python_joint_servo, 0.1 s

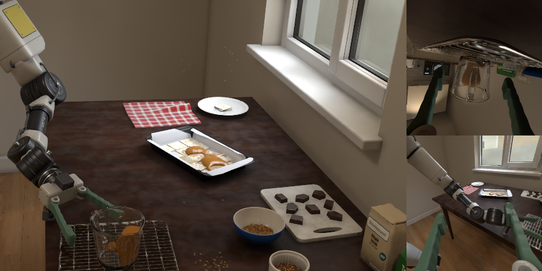R joints 48 52 -28 130 -43 16 -131, 421 -83 292, 7 98 -17, 99 -5 11, 124. L joints 63 14 -71 75 35 -30 -142, 761 47 67, 94 -20 -26, 21 98 0, 124. Torso joints 425. Camera 1495 -806 794, -44 80 -40, 86 51 6
right.servo_j([0.840, 0.914, -0.486, 2.268, -0.747, 0.283, -2.290])
right.gripper.move(0.124)
left.servo_j([1.100, 0.236, -1.235, 1.317, 0.603, -0.530, -2.479])
left.gripper.move(0.124)
torso.move(0.425)

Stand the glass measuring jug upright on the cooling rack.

right.servo_j([0.840, 0.915, -0.486, 2.268, -0.747, 0.284, -2.290])
left.servo_j([1.070, 0.296, -1.255, 1.483, 0.675, -0.604, -2.556])
